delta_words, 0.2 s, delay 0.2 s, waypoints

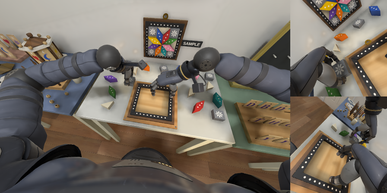R 82 393 283, -1 100 -1, -98 -1 22, 67, tips 15 6 125, 24 87 126, 7 88 126, -10 40 66, -22 39 59. L -79 388 375, -1 100 -1, -18 -1 -98, 28, tips 14 -16 124, 15 -75 125, 6 -45 62, -10 -43 56, -22 -42 51. Base. Camera 491, 0 83 56, 100 0 0

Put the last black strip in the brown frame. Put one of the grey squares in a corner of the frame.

R right 105 near 26 tipnear 1 open 1t500500500i500501500m500500499r500500500l501500500 L right 73 down 26 near 7 tipaway 1 cw 1 close 15t502487498i501512498m500500500r500500500l501500500 B500500500
